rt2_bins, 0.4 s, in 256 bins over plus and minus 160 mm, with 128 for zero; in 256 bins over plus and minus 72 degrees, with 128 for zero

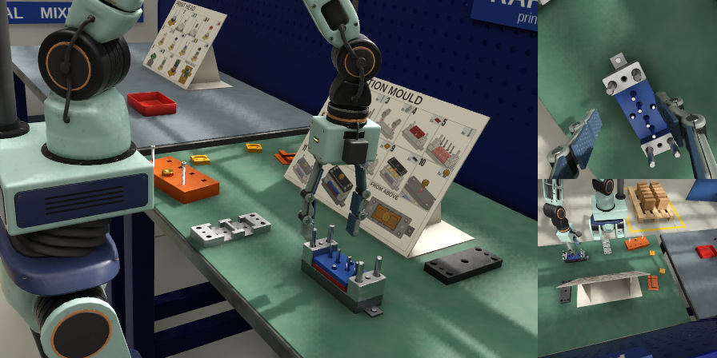R 354 -247 105, -2 0 -100, 98 -21 -2, 72. Base. Camera -236 -913 548, 52 76 -39, 84 -54 8

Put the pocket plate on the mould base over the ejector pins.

0 104 206 151 123 133 68 121 128 128 128
